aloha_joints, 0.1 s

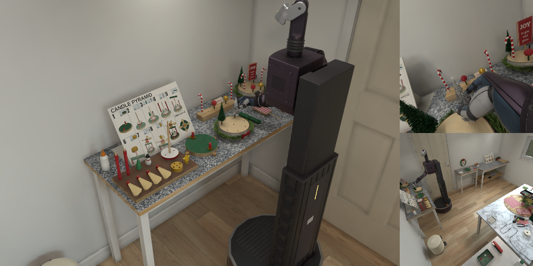R joints -5 38 -28 105 -7 -18 113, 461 -129 905, 43 77 -47, 87 -49 -1, 13, tips 13 22 104, 13 57 105, 6 38 52, -9 36 47, -18 35 43. Torso joints 785. Base. Camera -744 1185 1949, 62 -54 -57, -66 -75 -1
[-0.081, 0.665, -0.496, 1.832, -0.120, -0.313, 1.980, 0.16, 0.013, 0.022, 0.104, 0.013, 0.057, 0.105, 0.006, 0.038, 0.052, -0.009, 0.036, 0.047, -0.018, 0.035, 0.043, 0.785, 0.000, 0.000, 0.000]

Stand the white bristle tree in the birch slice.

[-0.086, 0.656, -0.492, 1.814, -0.126, -0.296, 1.977, 0.00, 0.015, 0.032, 0.103, 0.013, 0.047, 0.103, 0.006, 0.038, 0.052, -0.009, 0.035, 0.047, -0.018, 0.035, 0.043, 0.785, 0.000, 0.000, 0.000]
